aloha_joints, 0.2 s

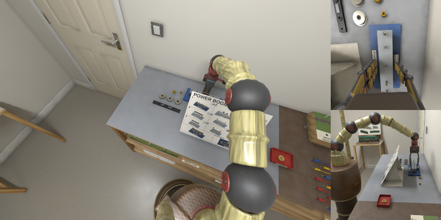R joints -35 47 17 59 0 57 -74, 650 432 84, -1 -1 -100, 94 33 -1, 59. Torso joints 252. Base. Camera 29 243 885, 36 33 -87, 68 -73 0
[-0.608, 0.814, 0.298, 1.038, 0.001, 0.994, -1.299, 0.45, 0.252, 0.000, 0.000, 0.000]

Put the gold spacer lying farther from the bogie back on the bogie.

[-0.598, 0.766, 0.284, 1.053, 0.002, 1.032, -1.309, 0.23, 0.252, 0.000, 0.000, 0.000]
